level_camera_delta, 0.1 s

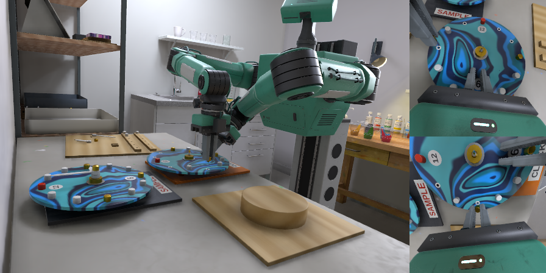R 29 214 799, 0 100 0, 76 -1 65, 12. L 23 240 921, -60 72 -35, -51 0 86, 13. Base. Camera 292, 2 19 98, 100 -8 0

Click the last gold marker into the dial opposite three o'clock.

R500510499500500500488 L501512499501500497501 B500500500
